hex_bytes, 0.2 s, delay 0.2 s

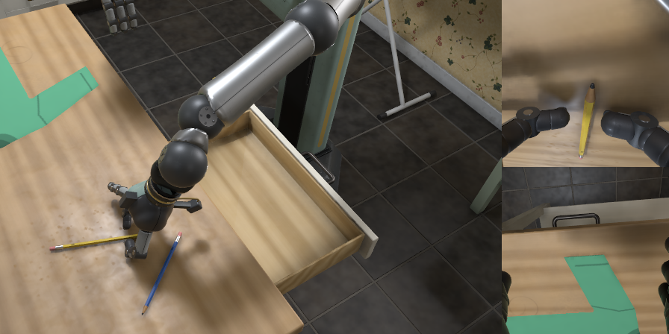R -256 676 1039, 0 100 0, 55 0 -83, 126, tips 0 -75 145, 23 74 147, 0 74 147, -23 74 147. L -161 846 557, -46 89 -2, 23 9 -97, 24, tips 0 21 128, 23 -103 129, 0 -20 131, -23 -103 129. Camera 1709, 6 75 66, 100 -8 0

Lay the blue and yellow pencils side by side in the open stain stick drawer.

8008018008008008000008008008008008008008008008008008008008018017FF800800800DCE8007C17F880080080080083F7FD800800800
